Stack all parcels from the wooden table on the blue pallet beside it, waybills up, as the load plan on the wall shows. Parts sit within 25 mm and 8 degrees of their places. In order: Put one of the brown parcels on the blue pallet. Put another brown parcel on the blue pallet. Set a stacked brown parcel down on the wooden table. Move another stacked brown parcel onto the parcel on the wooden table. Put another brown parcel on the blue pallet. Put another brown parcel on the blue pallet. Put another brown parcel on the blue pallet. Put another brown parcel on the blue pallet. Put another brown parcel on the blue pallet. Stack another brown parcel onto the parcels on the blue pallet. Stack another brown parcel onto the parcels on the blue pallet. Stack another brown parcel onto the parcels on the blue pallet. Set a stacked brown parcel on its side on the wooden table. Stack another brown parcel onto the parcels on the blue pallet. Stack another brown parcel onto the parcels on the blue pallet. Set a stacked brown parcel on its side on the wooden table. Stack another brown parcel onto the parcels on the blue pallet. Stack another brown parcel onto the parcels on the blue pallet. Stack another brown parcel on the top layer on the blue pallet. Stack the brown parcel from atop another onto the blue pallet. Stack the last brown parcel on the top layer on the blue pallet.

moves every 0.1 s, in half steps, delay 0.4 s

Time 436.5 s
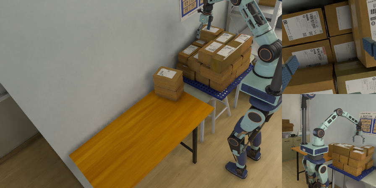C543 R584742658490599510568499574138e619639576

R440506417497494498500
R439506414497494498500
R439506414495494497500e473494459
R440506417495494497500
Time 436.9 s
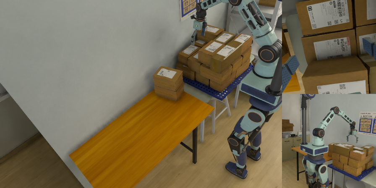C543 R570743638493599508565499576138e613634566

R436506415498494496500
R439506414498494496500
R439506414497494498500
R440506417497494498500
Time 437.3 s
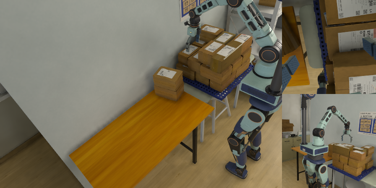C543 R556745620494600505561500579138e608631557

R437506413497494498500
R437506413498494496500
R440506417498494496500
R440506419497496498500
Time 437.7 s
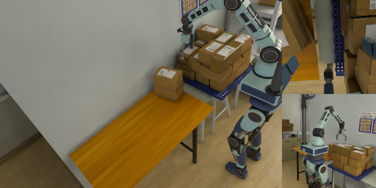C543 R543746601496600503558499582138e603631549

R446506425497496498500
R458504441498496499500
R474502462
R488500484499498502500
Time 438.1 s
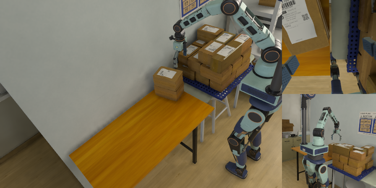C543 R529747582499600502554499584138e596634542

R498500496
hold
hold
hold
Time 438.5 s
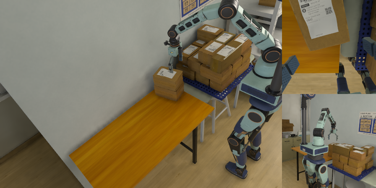C543 R521748570500600501552499585138e591636537

hold
R499498502
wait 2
R499502502
R488510509497500501500
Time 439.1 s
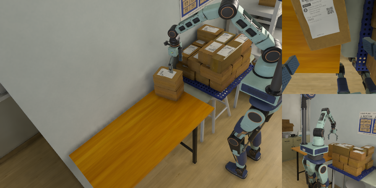C543 R521748570500600500552500585138e591636537

R473524519495500501500
R452540530493502505500
R442550536492502507500
R448554534493502505500
